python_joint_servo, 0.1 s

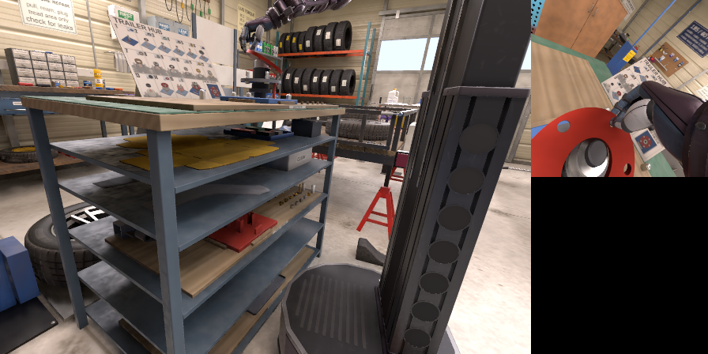R joints 74 62 -104 123 13 -43 76, 483 -152 1039, 25 9 -96, 90 35 27, 1, tips 12 32 105, 19 46 105, 4 46 105, -8 34 48, -18 34 44. Torso joints 822. Base. Camera 131 707 891, 28 -91 -30, -95 -31 5
arm.servo_j([1.287, 1.085, -1.807, 2.145, 0.226, -0.750, 1.329])
arm.gripper.move(0.001)
arm.move_thumb(0.012, 0.032, 0.105)
arm.move_index(0.019, 0.046, 0.105)
arm.move_middle(0.004, 0.046, 0.105)
arm.move_ring(-0.008, 0.034, 0.048)
arm.move_little(-0.018, 0.034, 0.044)
torso.move(0.822)
base.move(0.000, 0.000, 0.000)

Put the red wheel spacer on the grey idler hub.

arm.servo_j([1.317, 1.059, -1.819, 2.123, 0.290, -0.758, 1.297])
arm.gripper.move(0.000)
arm.move_thumb(0.014, 0.048, 0.098)
arm.move_index(0.019, 0.040, 0.102)
arm.move_middle(0.004, 0.039, 0.101)
arm.move_ring(-0.009, 0.035, 0.047)
arm.move_little(-0.018, 0.035, 0.043)
